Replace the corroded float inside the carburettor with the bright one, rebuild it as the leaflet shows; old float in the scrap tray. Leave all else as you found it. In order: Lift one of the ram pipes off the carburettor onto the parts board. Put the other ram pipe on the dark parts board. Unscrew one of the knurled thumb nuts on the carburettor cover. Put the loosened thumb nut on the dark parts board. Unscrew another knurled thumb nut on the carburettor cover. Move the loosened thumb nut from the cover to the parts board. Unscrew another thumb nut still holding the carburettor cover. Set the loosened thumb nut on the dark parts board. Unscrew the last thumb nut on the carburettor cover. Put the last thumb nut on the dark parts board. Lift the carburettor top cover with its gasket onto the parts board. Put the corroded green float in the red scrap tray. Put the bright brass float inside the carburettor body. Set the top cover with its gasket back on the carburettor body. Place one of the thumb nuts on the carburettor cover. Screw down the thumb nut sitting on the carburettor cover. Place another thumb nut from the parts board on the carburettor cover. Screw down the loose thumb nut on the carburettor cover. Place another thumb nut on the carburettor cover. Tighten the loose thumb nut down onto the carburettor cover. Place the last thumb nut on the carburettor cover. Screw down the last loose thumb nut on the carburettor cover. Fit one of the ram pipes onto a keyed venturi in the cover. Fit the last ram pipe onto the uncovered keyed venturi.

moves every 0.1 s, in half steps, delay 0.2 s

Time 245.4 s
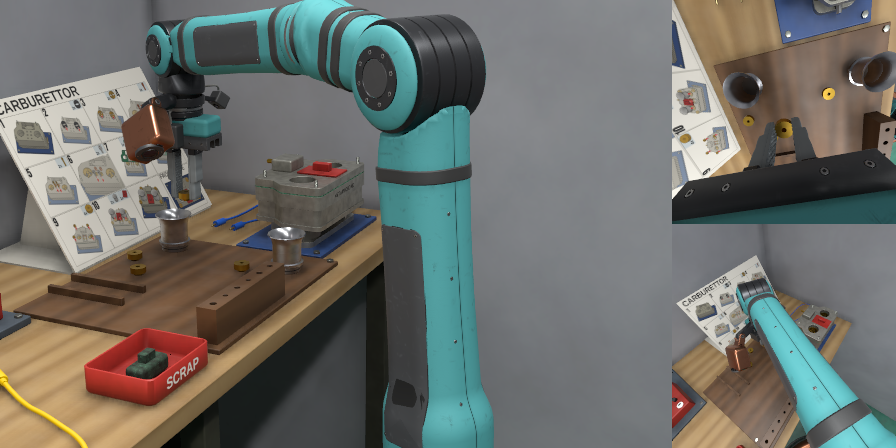C518 R442608629500600500593500463022

R645492549501468498500
R647500550501468498500
R643502548501470498500
R634506544501472498500
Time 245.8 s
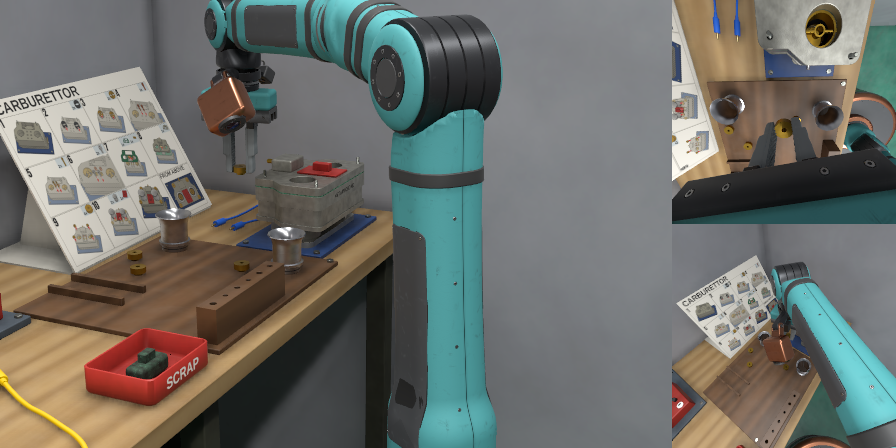C518 R465602637499600500598501482022

R606516534501478498500
R572526522501484498500
R537524511
hold
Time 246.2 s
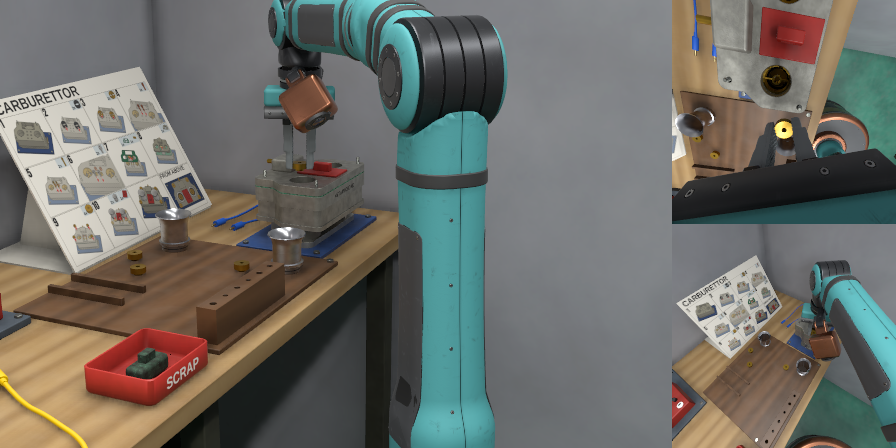C518 R487603645499600500600501499022

hold
R501498498501500498500
hold
hold
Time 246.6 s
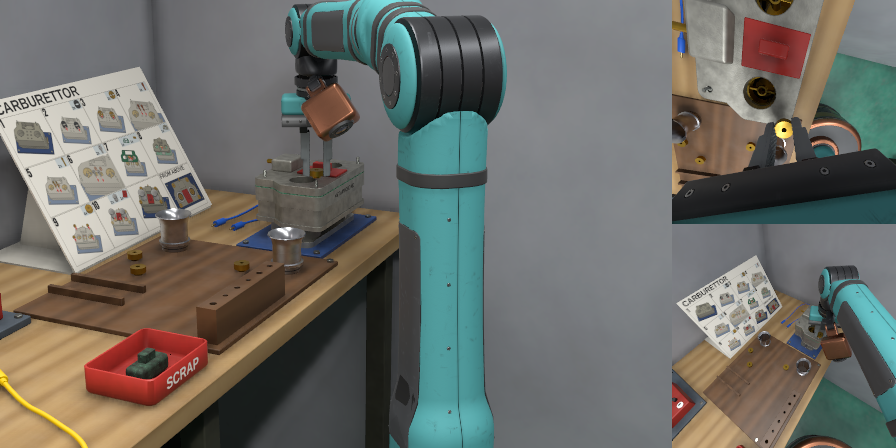C518 R492606647500600500600500503022

hold
hold
hold
R497498496
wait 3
